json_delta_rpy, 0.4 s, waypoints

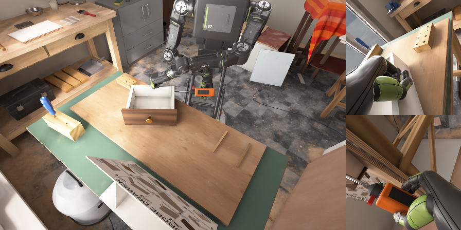R 405 -9 885, 88 -1 48, 47 12 -87, 36, tips 13 22 124, 23 72 125, 4 72 125, -10 43 56, -22 42 51. L 456 -279 894, 7 -23 -97, -19 95 -24, 0, tips 35 -65 102, 21 -42 64, 5 -39 62, -10 -37 59, -22 -38 54. Base. Camera 1245 -4 1594, -65 -14 -74, -22 97 1

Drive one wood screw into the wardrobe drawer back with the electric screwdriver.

{"right": {"position": {"x": 3.8, "y": -8.4, "z": 0.8}, "rotation": {"roll": -0.3, "pitch": -0.6, "yaw": -0.7}, "grip": 0.21, "thumb": {"thumb_x": 8.0, "thumb_y": 43.0, "thumb_z": -19.0}, "index": {"index_x": -2.0, "index_y": -22.0, "index_z": -6.0}, "middle": {"middle_x": 1.4, "middle_y": -22.8, "middle_z": -9.6}, "ring": {"ring_x": 0.3, "ring_y": -0.3, "ring_z": -0.1}, "little": {"little_x": 0.6, "little_y": -0.4, "little_z": 0.2}}, "left": {"position": {"x": -0.8, "y": 6.6, "z": -21.3}, "rotation": {"roll": 1.9, "pitch": 1.3, "yaw": 0.3}, "thumb": {"thumb_x": -0.6, "thumb_y": -0.5, "thumb_z": -0.2}, "index": {"index_x": 0.1, "index_y": 0.0, "index_z": 0.0}, "middle": {"middle_x": 0.1, "middle_y": 0.1, "middle_z": -1.3}, "ring": {"ring_x": 0.0, "ring_y": 0.0, "ring_z": -0.1}, "little": {"little_x": 0.2, "little_y": 0.7, "little_z": -0.1}}, "base": {"forward": -0.1, "left": 0.0, "turn_left": 0.0}}
